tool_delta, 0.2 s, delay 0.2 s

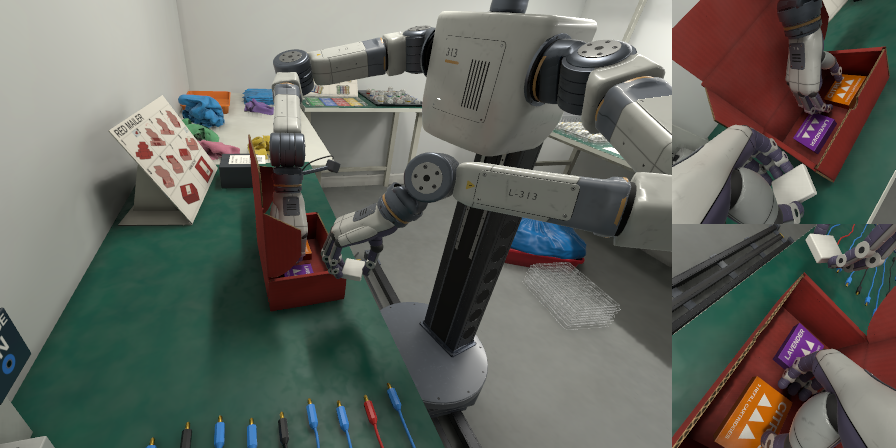R -73 462 646, -14 96 25, 26 28 -92, 51, tips 16 14 124, 21 79 126, 4 80 125, -13 80 122, -28 82 109. L 52 384 489, 0 100 0, 98 0 -19, 31, tips 14 -20 125, 21 -66 125, 4 -67 125, -12 -65 122, -27 -64 110. Base. Camera 496, 3 52 85, 100 -6 0

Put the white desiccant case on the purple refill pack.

R499492475498499501534t499480501i500519500m500518501r500518500l500517496 L500500500500500500484t501484497i500509498m500505499r500501500 B500500500
